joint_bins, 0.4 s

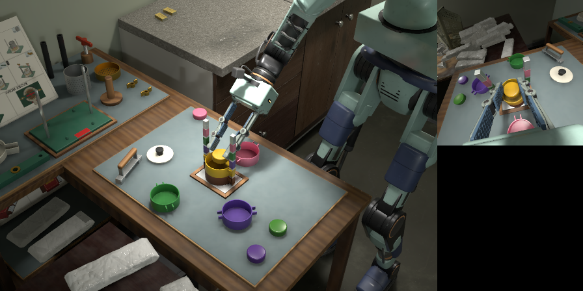R joints -10 69 -36 126 -32 -75 -150, 541 -114 112, 77 13 -63, 17 -99 0, 38. Torso joints 398. Base. Camera 1164 635 955, -48 -59 -65, -78 63 0

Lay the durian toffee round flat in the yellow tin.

130 138 133 119 135 129 127 65 128 128 128 128
